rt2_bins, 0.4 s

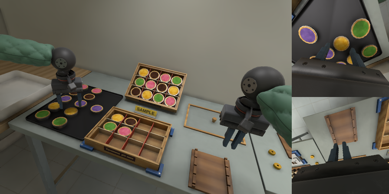R 432 -675 143, 0 0 -100, 36 93 0, 14. L 699 -101 56, 0 0 -100, -33 95 0, 64. Camera 82 -356 513, 84 -9 -53, -4 -99 11

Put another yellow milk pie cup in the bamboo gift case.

0 128 128 128 128 128 128 222 128 131 119 127 128 127 107
